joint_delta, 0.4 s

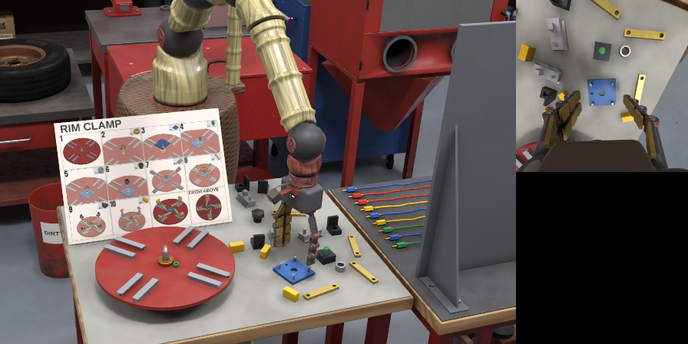R joints -6 39 25 71 -1 45 -100, 716 69 69, 0 -1 -100, 96 28 -1, 88. Torso joints 312. Base. Camera 2006 -618 1041, -81 36 -47, 39 92 4

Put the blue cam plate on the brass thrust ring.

R504526510490511469488500 B500500500
